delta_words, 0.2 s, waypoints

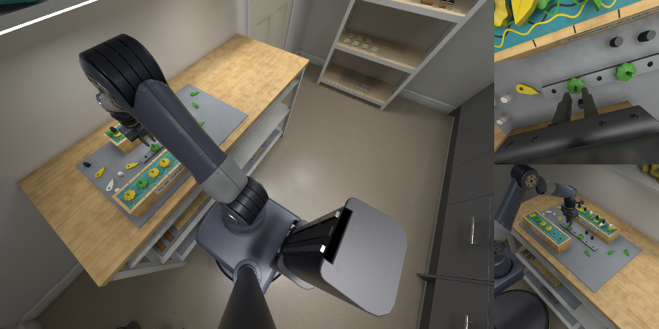R -431 598 435, 1 100 0, 58 0 81, 22. Base. Camera 674, 0 88 47, 100 0 0

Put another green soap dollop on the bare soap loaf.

R right 0 B500500500
